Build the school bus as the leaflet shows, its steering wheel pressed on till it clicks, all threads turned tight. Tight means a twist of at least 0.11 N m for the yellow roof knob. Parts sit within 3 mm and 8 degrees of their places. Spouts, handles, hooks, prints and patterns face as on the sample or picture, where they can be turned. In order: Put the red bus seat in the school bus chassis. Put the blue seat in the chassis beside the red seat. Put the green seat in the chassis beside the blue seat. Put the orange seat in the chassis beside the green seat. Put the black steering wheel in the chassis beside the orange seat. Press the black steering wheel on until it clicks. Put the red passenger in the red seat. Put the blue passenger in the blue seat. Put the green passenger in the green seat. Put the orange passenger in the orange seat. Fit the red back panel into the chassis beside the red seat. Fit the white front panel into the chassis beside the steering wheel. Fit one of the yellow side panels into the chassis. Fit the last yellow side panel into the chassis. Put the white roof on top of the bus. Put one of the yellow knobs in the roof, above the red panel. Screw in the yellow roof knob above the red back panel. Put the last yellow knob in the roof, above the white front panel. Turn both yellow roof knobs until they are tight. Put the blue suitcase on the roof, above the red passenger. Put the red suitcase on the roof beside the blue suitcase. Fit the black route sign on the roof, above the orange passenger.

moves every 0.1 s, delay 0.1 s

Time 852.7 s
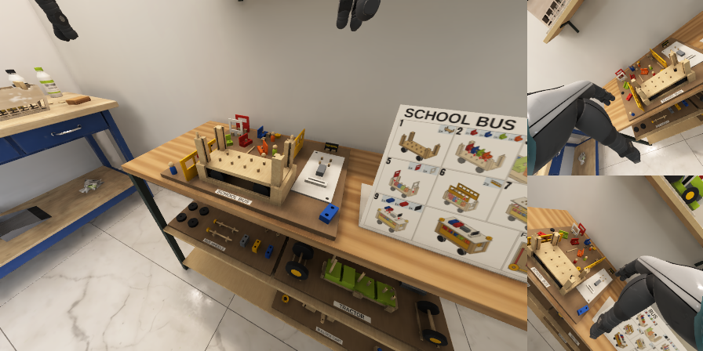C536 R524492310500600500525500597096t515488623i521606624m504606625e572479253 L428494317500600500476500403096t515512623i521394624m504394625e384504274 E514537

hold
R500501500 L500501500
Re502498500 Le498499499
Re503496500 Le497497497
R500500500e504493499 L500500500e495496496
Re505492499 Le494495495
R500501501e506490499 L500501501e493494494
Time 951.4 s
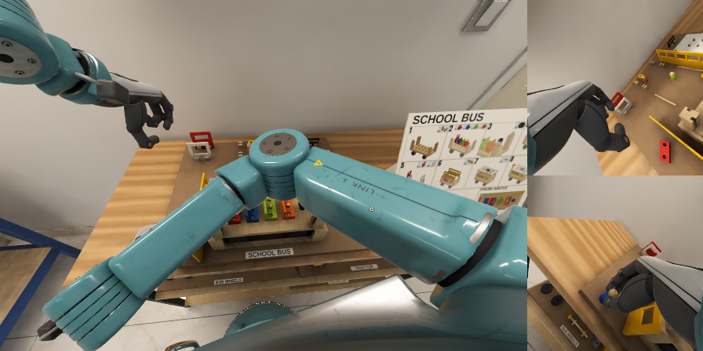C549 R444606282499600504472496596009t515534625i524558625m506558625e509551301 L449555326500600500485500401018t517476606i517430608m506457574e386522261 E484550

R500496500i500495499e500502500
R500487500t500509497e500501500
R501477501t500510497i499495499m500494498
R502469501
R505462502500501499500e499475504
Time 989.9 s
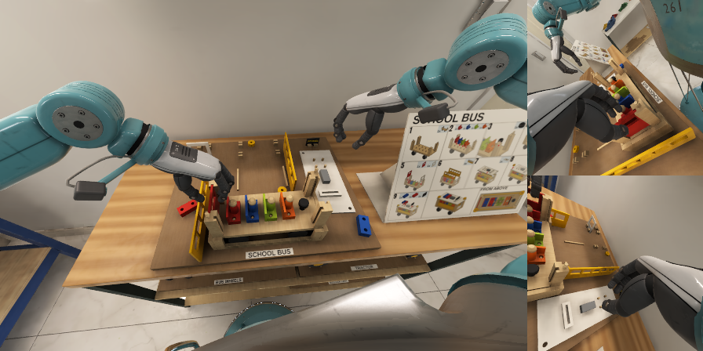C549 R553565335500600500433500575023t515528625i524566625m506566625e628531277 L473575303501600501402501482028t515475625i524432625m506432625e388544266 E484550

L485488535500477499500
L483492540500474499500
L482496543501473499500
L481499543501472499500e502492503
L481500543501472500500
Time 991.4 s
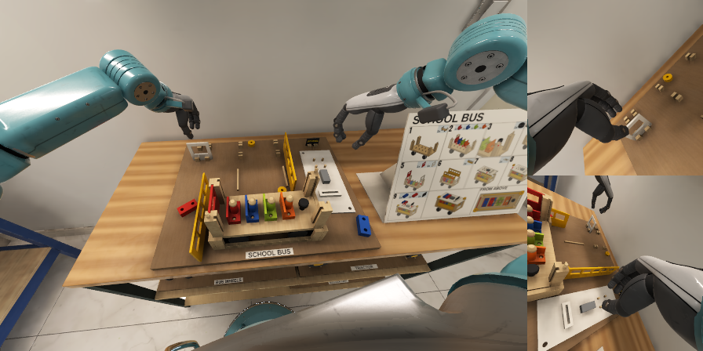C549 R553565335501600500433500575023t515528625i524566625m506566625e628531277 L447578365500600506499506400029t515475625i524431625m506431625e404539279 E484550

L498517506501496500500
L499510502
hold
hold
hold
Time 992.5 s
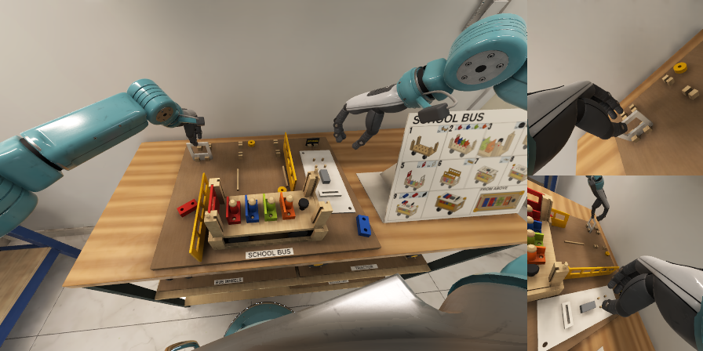C549 R553565335500600500433500575023t515528625i524566625m506566625e628531277 L445591369500600507508507401016t515468625i524437626m506436625e407545280 E484550

L500509500t500495500i500506500m500505500
Lt500494500i500506500m500505500
Lt500494500i500506500m500505500
L500500500t500494500i500506500m500505500
Lt500499499i500501499m500503500
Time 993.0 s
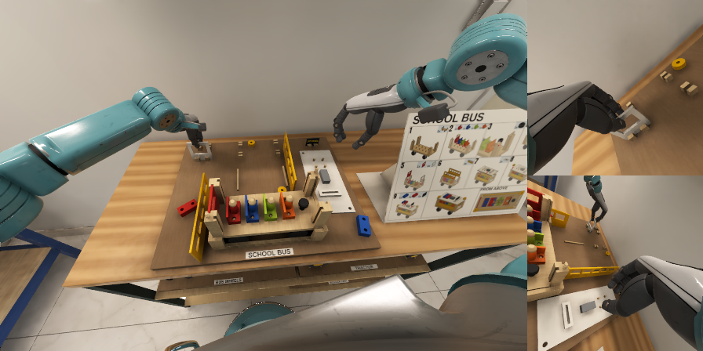C549 R553565335500600500433500575023t515528625i524566625m506566625e628531277 L445594369500600507508507401002t515462625i524445626m506444626e407547280 E484550

Lt501493497i499504498m500501498
Lm500501498
hold
hold
L500496500
L500491500
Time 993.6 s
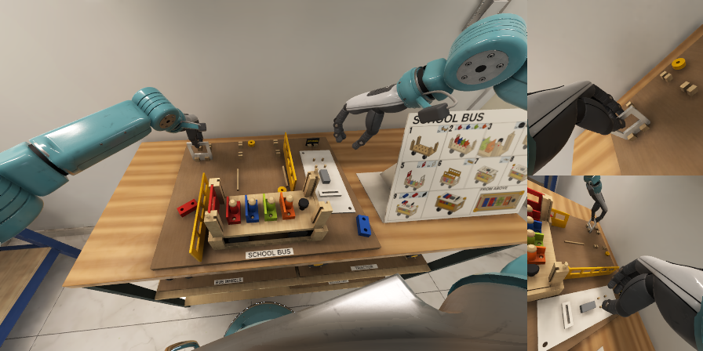C549 R553565335500600500433500575023t515528625i524566625m506566625e628531277 L445594369500600507508507401001t515461625i524445626m506444625e407547280 E484550

L500486500
L500482499500500501500
L502474498500501501500e498484501
L506467496500503500500e498481501
L514461491500507500500e497481499
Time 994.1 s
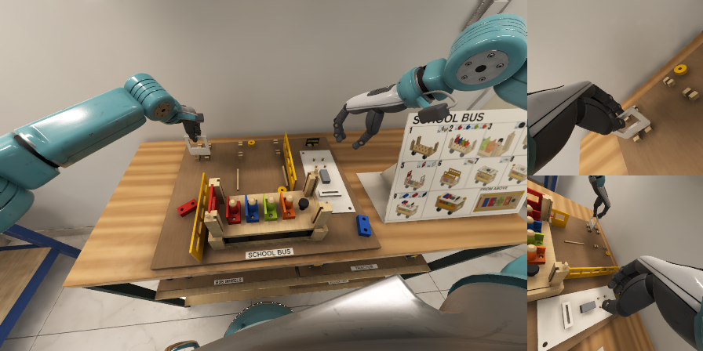C549 R553565335500600500433500575023t515528625i524566625m506566625e628531277 L446586368499600507507507400001t515461625i524445626m506444625e407543280 E484550

L523460485500511500500e497481499
L531463479500515500500
L536468475499519500500
L540473473499521500500
L542477471500522500500
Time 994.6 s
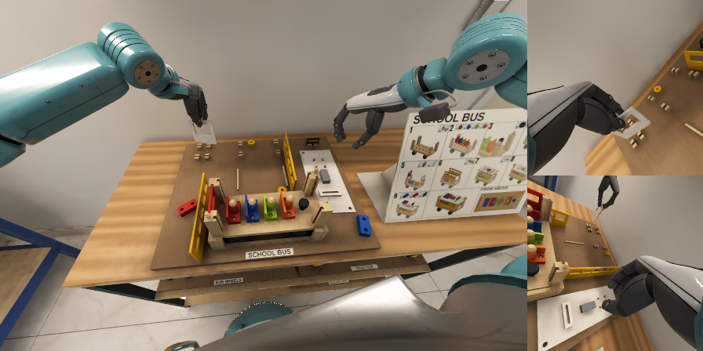C549 R553565335500600500433500575023t515528625i524566625m506566625e628531277 L459566359500600507484507401001t515461625i524445626m506444625e405533279 E484550

L544481471500522499500
L544484470499522499500e508493504
L545487470499523500500e511493505
L545489470500523500500e513495506
L546490469500523500500
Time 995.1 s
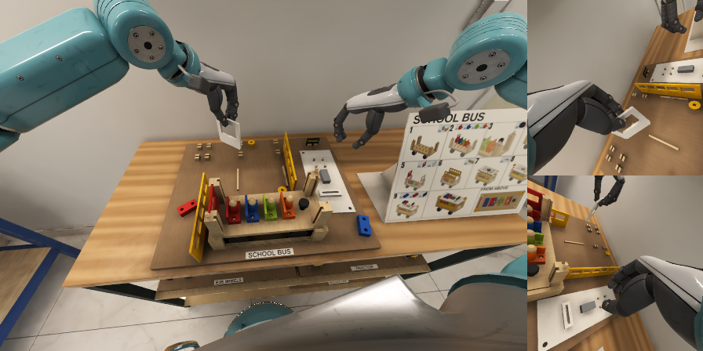C549 R553565335500600500433500575023t515528625i524566625m506566625e628531277 L482556344503600506446507416001t515461625i524445626m506444625e409530281 E484550

L545492469499523500500
L545493469499524499500
L546495470500524499500
L546496469500523500500
L546497469500523500500
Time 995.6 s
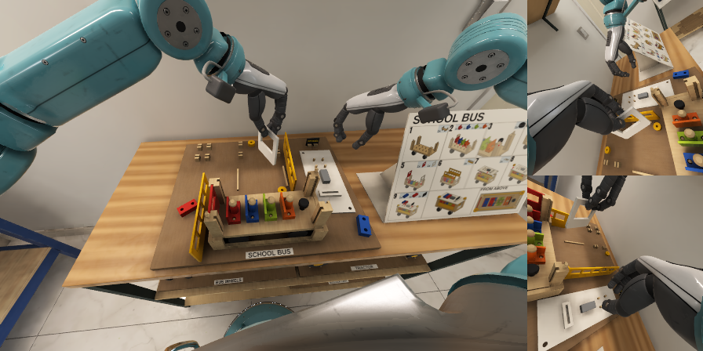C549 R553565335501600500433500575023t515528625i524566625m506566625e628531277 L506552327505600504416507447001t515461625i524445626m506444625e420529286 E484550

L545499470500523500500e530494506
L542500472499522500500e528484503
L537502475499519500500e526480501
L530505480500515499500e521484500
L517510489500508499500e509491499
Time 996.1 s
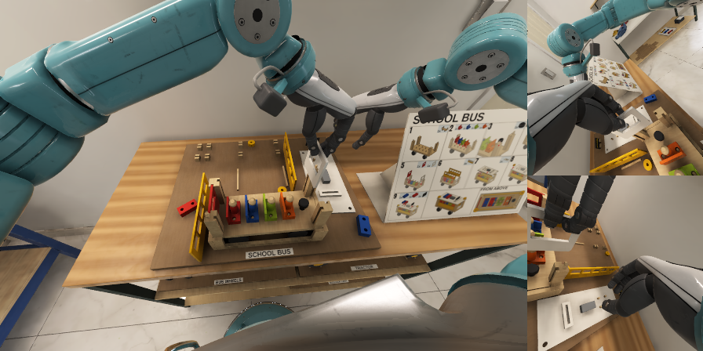C549 R553565335501600500433500575023t515528625i524566625m506566625e628531277 L529552311506600501401506484001t515461625i524445626m506444625e436524288 E484550

L505513497e501494499
L500510500e497497499
L499504500500500500500
hold
hold
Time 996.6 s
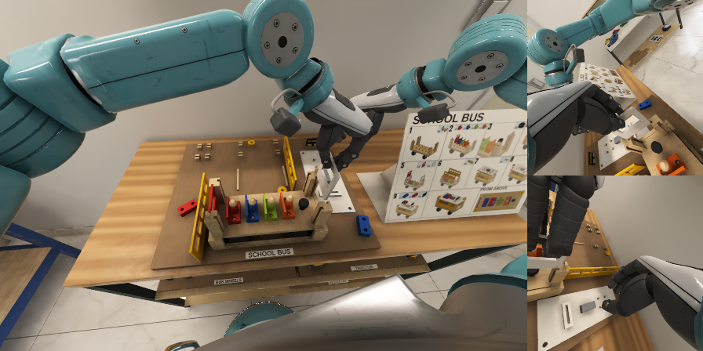C549 R553565335500600500433500575023t515528625i524566625m506566625e628531277 L533556308506600501401506491001t515461625i524445626m506444625e438521288 E484550

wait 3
L500500500500498499500
L500501500499496498500e495493498
L499501500499496498500
L500500500500496498500e496492498
L500500500
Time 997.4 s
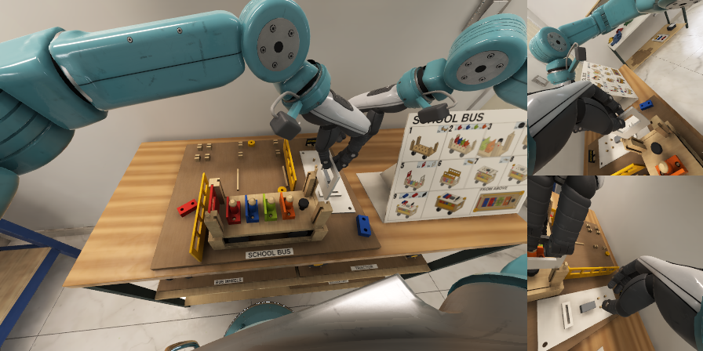C549 R553565335500600500433500575023t515528625i524566625m506566625e628531277 L533557308508600500401508487001t515461625i524445626m506444625e436519287 E484550

hold
hold
hold
hold
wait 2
L500502502496500499500e500501500
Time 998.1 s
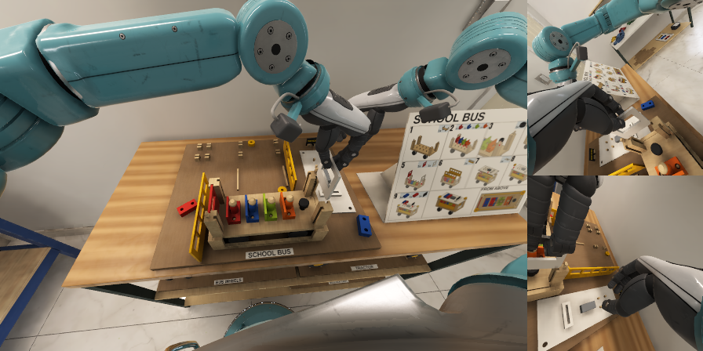C549 R553565335500600500433500575023t515528625i524566625m506566625e628531277 L533556308509600501402509485001t515461625i524445626m506444625e436517287 E484550

L500503503493500499500e503503501
L500504503
L500506501498499500500e501499500
L500506500e500495499
L500505500500500500500
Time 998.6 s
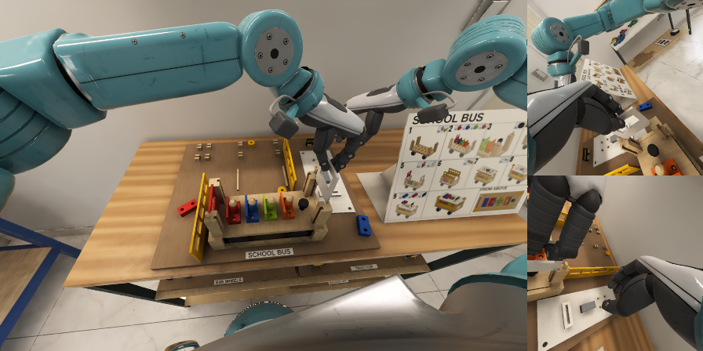C549 R553565335500600500433500575023t515528625i524566625m506566625e628531277 L533559309510599494402509484001t515461625i524445626m506444625e436519287 E484550

L500503501
L500502502
L500504500502500500500
L500506497504500500500
L500504497
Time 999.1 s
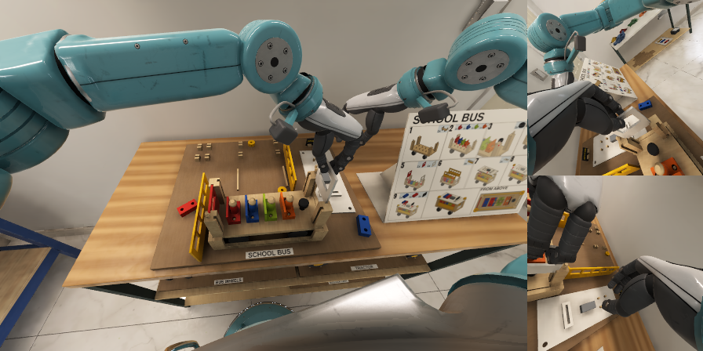C549 R553565335500600500433500575023t515528625i524566625m506566625e628531277 L533561309510599496402510484001t515461625i524445626m506444625e436518287 E484550

hold
hold
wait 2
L500504498502500501500
L500509497503500501500
L500516498
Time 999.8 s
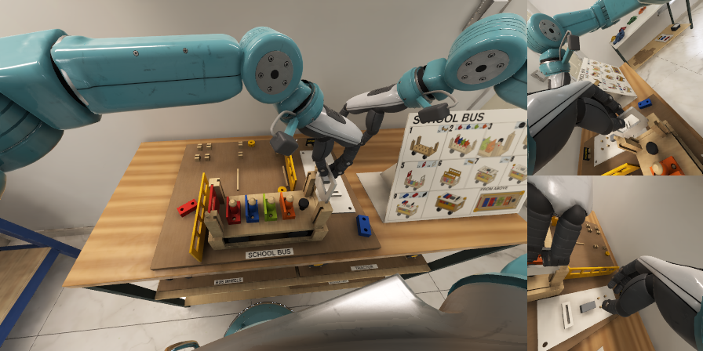C549 R553565335500600500433500575023t515528625i524566625m506566625e628531277 L533563308510600499402509485001t515461625i524445626m506444625e436517287 E484550

L500523500501500500500
L500527500
L500527500e499522504
L500521500e500524504
L500515500e499518502
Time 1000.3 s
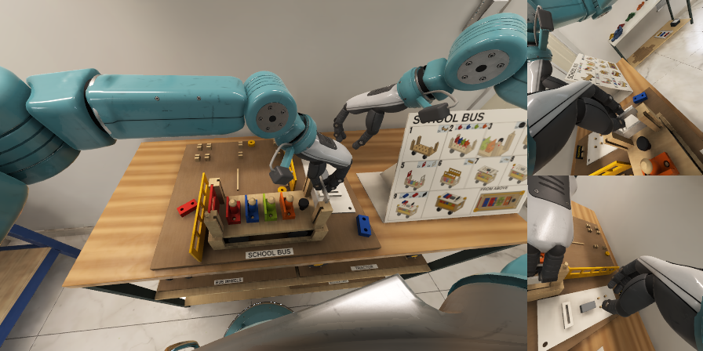C549 R553565335500600500433500575023t515528625i524566625m506566625e628531277 L533575308509600501402509485001t515461625i524445626m506444625e435523288 E484550

L500508500e500511501
L500505500e500509501
Le500506501
hold
hold
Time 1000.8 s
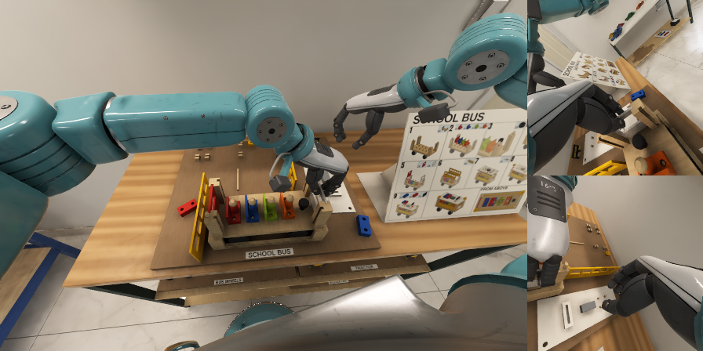C549 R553565335500600500433500575023t515528625i524566625m506566625e628531277 L533578308510600501402510485001t515461624i524445626m506444625e435530289 E484550

hold
hold
R496496503500497500500t500497499i500503500m500503500 L500500500t501497499i499502499m500501499
R491492506501493499500 Lt500501500i500501500m500501500
R485493510503488498500t500498500 Li500499500m500499500
R481497511504484498500 Lt500501500i500498500m500498500
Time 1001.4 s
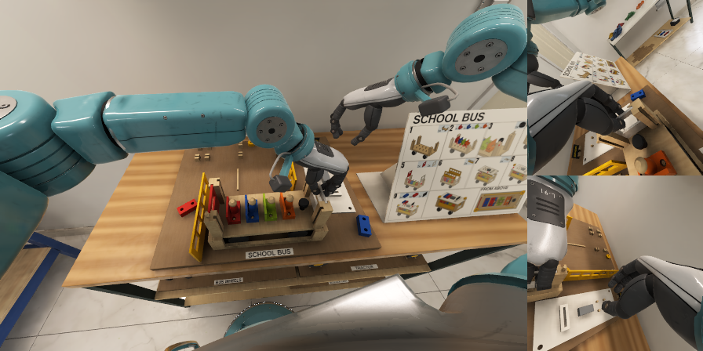C549 R551563336501600502428500570028t515525624i524568625m506569625e627529279 L533578308509600501402509485003t515462625i524445626m506443625e435530289 E484550

R479500512505483498500e489485516 Lt500502500i500497500m500497500
R479502513505482499500 L500499500t500503500i500497500m500497500
R480504513505482499500 Lt500505500i500495500m500496500
R480507513505483499500 L500498500m500498500
R480507513505483500500 L500492500
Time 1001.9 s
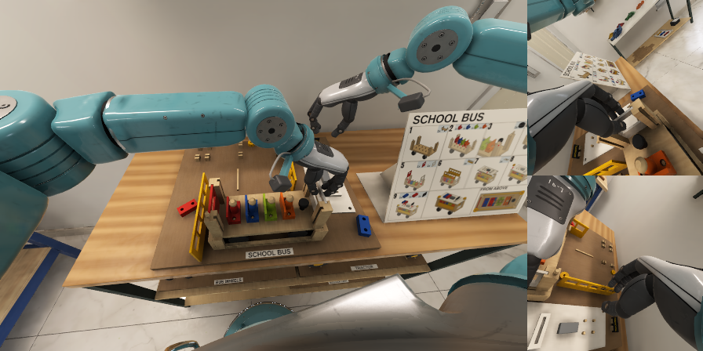C549 R540564344503599511410498543029t515525625i524569625m506569625e621523288 L533578308509600501402509485011t515466625i524440626m506439625e435530289 E484550

R479509512505482500500 L497485500500499500500
R480512512505482500500 L487480500500496501500
R480515513505483500500 L474479501500493501500
R480520513505483501500e484503517 L462482501500489501500
R481526512505484501500e484506517 L453486501499487501500
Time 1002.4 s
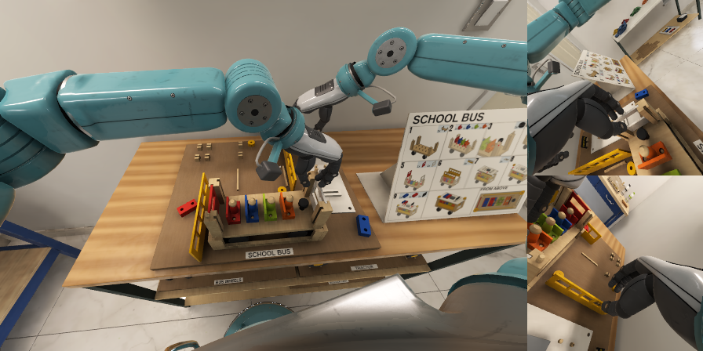C549 R529570351498598519401495512029t515525625i524569625m506569625e612522298 L526569308508600502403509477014t514468625i524438626m506439625e430525288 E484550

R486529509504487501500e486509514 L449489501499486502500
R490529507503491501500 L448492501499485502500
R495524503502495501500 L448494501499485502500
R498518501 L447496501499485502500e459493474
R499509501 L447496502499485502500e463491472
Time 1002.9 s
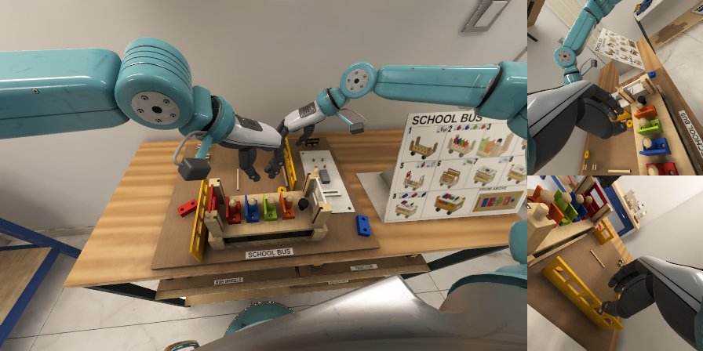C549 R523585355492597524400494494029t515525625i524569625m506569625e606527305 L498565309505600503413506452014t514468625i524438626m506439625e407519278 E484550

R500503500 L448497502499485502500
L448498501499485502500
L448499501499485502500
L450500501499485502500
L453501502498486501500
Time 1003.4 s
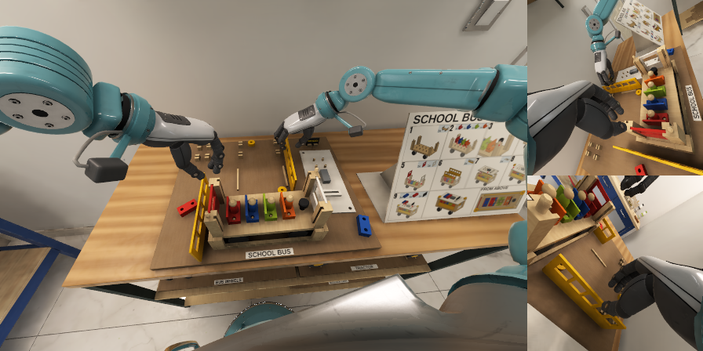C549 R523585355492597524400494494029t515525625i524569625m506569625e606528305 L470563310502600502429503429014t514468625i524438626m506439625e388517262 E484550

L459501502498488501500e483502475
L466502501499491501500e487500478
L475503500500493501500
L482504500500495501500
L491502501
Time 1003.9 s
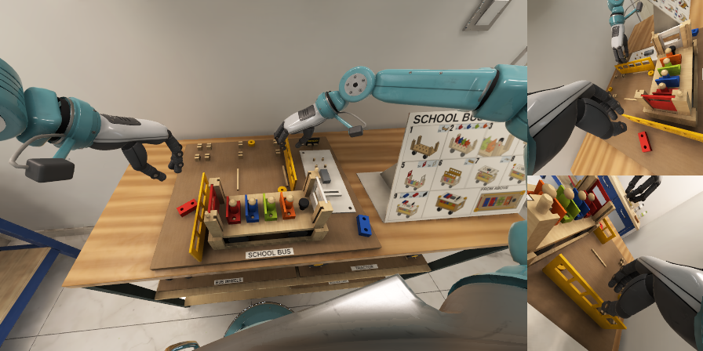C549 R523585355492597524400494494029t515525625i524569625m506569625e606528305 L452564311501600501443501418014t514468625i524438626m506439625e378518249 E484550

L497501500
hold
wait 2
R500508500t500506500i500497501m500495500
R500515500
R500517500t500506500i500496500m500495500
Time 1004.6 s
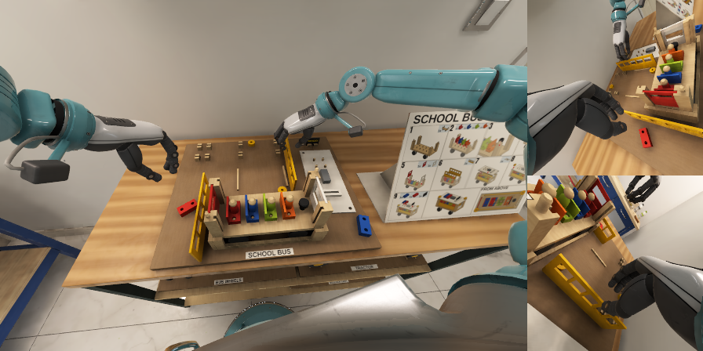C549 R523586355492597524400494494027t515526625i524569625m506568625e606528305 L450565311500600501444501417014t514468625i524438626m506439625e377519247 E484550

R500515500t500505500i500494500m500495500
R501512500t500505500i500494500m500495500
R500509500t500505500i500494500m500495500e497500502
Rt500505500i500494500m500495500
Rt500505500i500494500m500495500
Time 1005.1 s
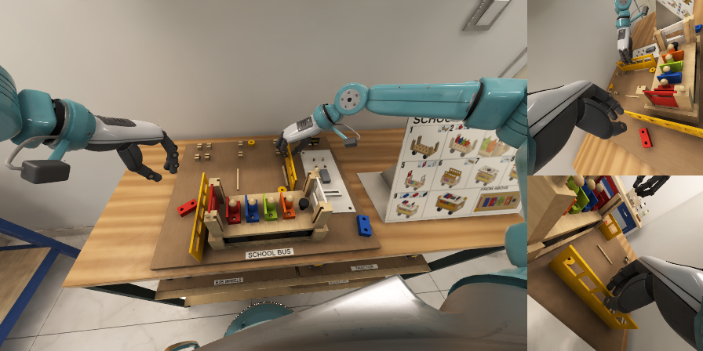C549 R523594355492597524400494494010t515535625i524560626m506560625e606531306 L450565311500600501444501417014t514468625i524438626m506439625e377519247 E484550

Rt500505500i500494500m500495500
Rt500505500i500493500m500495500
Rt500504499i500498499m500499499
Rt500505497i499498498
Rt501505497
